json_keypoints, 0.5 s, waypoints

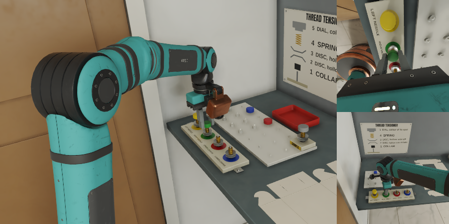R 543 476 64, 0 0 -100, 99 14 0, 29. Camera 163 -444 600, 24 87 -43, 94 -32 -14
{"arm": {"points": [543.0, 475.6, 184.4, 518.4, 472.1, 64.5, 566.9, 479.2, 64.3]}}

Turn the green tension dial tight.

{"arm": {"points": [542.9, 475.6, 183.8, 524.2, 478.7, 63.7, 562.8, 472.4, 63.9]}}
